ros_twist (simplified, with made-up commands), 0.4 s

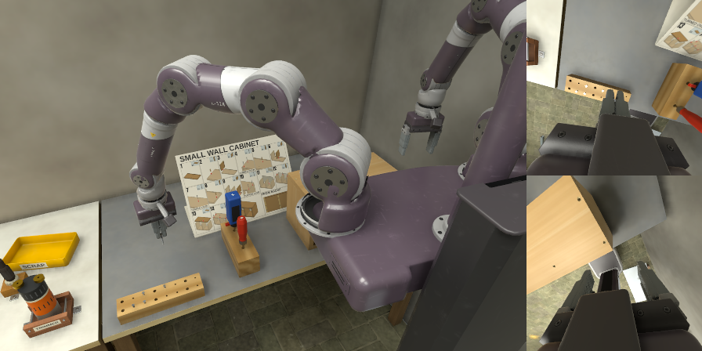R 381 -274 1122, -1 0 -100, -20 -98 0, 80. L 362 539 1009, 14 5 -99, 22 -97 -2, 6. Base. Camera -359 435 1659, 79 -22 -57, -27 -96 -2

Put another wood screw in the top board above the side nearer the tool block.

right_twist: {linear: {x: 0.000, y: 0.001, z: 0.001}, angular: {x: 0.00, y: 0.00, z: 0.00}}
right_gripper: {position: 0.080}
left_twist: {linear: {x: 0.076, y: -0.229, z: 0.148}, angular: {x: 0.00, y: 0.00, z: 0.22}}
left_gripper: {position: 0.000}
cmd_vel: {linear: {x: 0.000, y: 0.000}, angular: {z: 0.000}}
